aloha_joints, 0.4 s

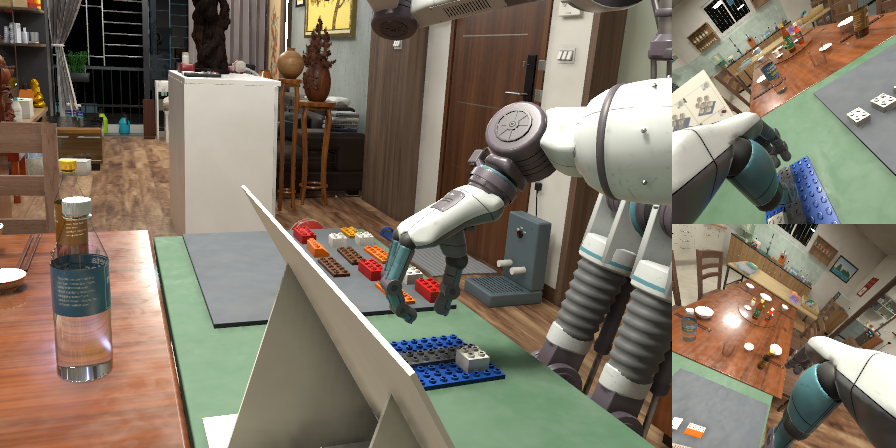R joints 74 47 -47 119 54 -101 53, 639 -187 513, 0 -1 -100, 100 0 0, 119, tips 21 -14 152, 30 130 154, 6 130 155. L joints 19 60 -46 123 12 -68 72, 496 294 79, 1 0 -100, -98 -20 -1, 36, tips 22 -30 154, 34 -86 155, 8 -86 154. Torso joints 566. Camera 779 1088 398, -19 -95 -25, -98 18 5
[0.335, 1.052, -0.800, 2.151, 0.217, -1.186, 1.262, 0.30, 0.022, -0.030, 0.154, 0.034, -0.086, 0.155, 0.008, -0.086, 0.154, 1.297, 0.814, -0.812, 2.078, 0.944, -1.766, 0.929, 1.00, 0.021, -0.014, 0.152, 0.030, 0.130, 0.154, 0.006, 0.130, 0.155, 0.566]

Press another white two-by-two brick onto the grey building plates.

[0.471, 0.825, -0.873, 2.078, 0.167, -1.341, 1.195, 0.31, 0.021, -0.030, 0.154, 0.034, -0.086, 0.155, 0.008, -0.086, 0.154, 1.293, 0.814, -0.813, 2.076, 0.943, -1.762, 0.928, 1.00, 0.021, -0.014, 0.152, 0.030, 0.130, 0.154, 0.006, 0.130, 0.155, 0.567]
